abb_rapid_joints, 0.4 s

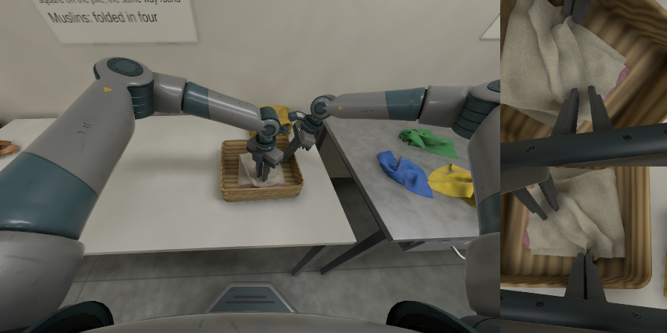R joints 97 38 -114 93 -69 53 -43, 644 -146 44, 0 38 -93, 100 -2 -1, 2. L joints 97 7 -112 95 95 -68 41, 561 -50 24, 0 0 -100, -70 -71 0, 19. Torso joints 653. Base. Head 0 49. Camera 135 -1 575, 66 0 -75, 0 -100 0
T_ROB_R: MoveAbsJ [97.1,37.8,-114.0,93.4,-69.2,53.2,-42.8], vmax, fine, tool0;
T_ROB_R: g_MoveTo 1.6;
T_ROB_L: MoveAbsJ [97.0,6.8,-112.5,94.7,95.2,-68.1,41.1], vmax, fine, tool0;
T_ROB_L: g_MoveTo 18.9;
Set_torso [652.7];
Set_base [0.0,0.0,0.0];
Set_head [0.0,48.7];

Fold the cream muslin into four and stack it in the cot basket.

T_ROB_R: MoveAbsJ [97.0,37.8,-114.0,93.4,-69.1,53.2,-42.9], vmax, fine, tool0;
T_ROB_R: g_MoveTo 0.9;
T_ROB_L: MoveAbsJ [97.0,6.3,-112.4,94.9,95.2,-68.2,41.9], vmax, fine, tool0;
T_ROB_L: g_MoveTo 10.0;
Set_base [0.0,0.2,0.0];
Set_head [0.0,48.6];
